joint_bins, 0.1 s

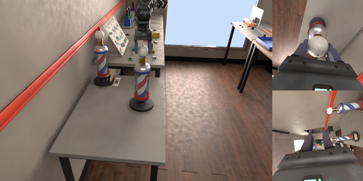R joints 21 40 -86 116 30 -2 -64, 362 62 526, 59 81 0, 0 0 -100, 34. L joints 32 81 -60 64 -61 4 -5, 321 697 389, 0 0 -100, 98 22 0, 65. Torso joints 765. Base. Camera 251 1806 822, 8 -84 -54, -100 -10 0

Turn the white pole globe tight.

128 128 128 128 128 128 128 93 130 129 125 129 130 129 87 167 128 128 128 128
